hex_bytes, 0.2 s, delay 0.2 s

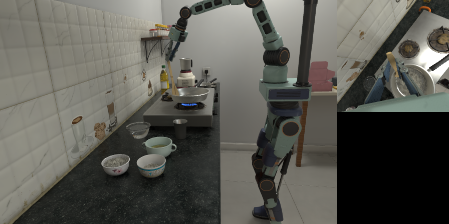R 1 107 1492, -38 88 28, 75 12 65, 20. Base. Camera 501, -2 29 96, 100 6 0

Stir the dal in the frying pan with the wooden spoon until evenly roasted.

7A98CD7E87387A8738FFF800800800
